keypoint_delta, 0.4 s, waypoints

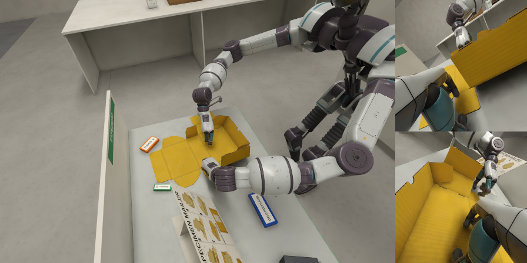R -7 901 829, -1 100 -1, 3 -1 -100, 36, tips 28 18 133, 24 93 135, 8 55 93. L -7 888 573, -8 99 15, 49 17 -86, 27, tips 24 -25 134, 25 -90 135, 9 -54 93. Base. Camera 904, -6 71 70, 100 8 0

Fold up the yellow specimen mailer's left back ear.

R500521500500500515500502493t502495500i497513504m500500500 L498520501503501495498500503t500502500i500498500m500500500 B500500500
